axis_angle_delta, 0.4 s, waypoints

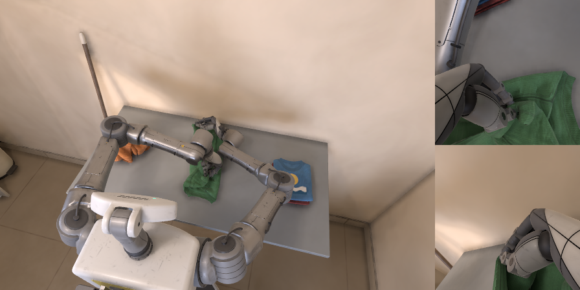R 779 32 73, -7 96 -27, 100 8 -1, 0, tips 19 50 130, 19 63 136, 5 58 134, -11 55 132. L 512 -76 45, -19 38 -90, -40 81 43, 0, tips 18 -47 132, 24 -62 136, 7 -58 134, -11 -54 132. Base. Camera -125 -241 1104, 61 11 -79, 19 -98 1

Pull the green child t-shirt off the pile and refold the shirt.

right position: 0.1 -0.3 -0.3; rotation: 1.00 0.01 -0.04 5.6; thumb: 0.2 2.4 -1.3; index: 0.3 -2.3 -1.0; middle: 0.0 -0.7 -0.4; ring: 0.0 0.0 0.0
left position: 0.0 0.0 0.0; thumb: 0.3 -3.0 -1.6; index: -0.3 2.4 -1.1; middle: -0.1 0.9 -0.4; ring: 0.0 0.0 0.0
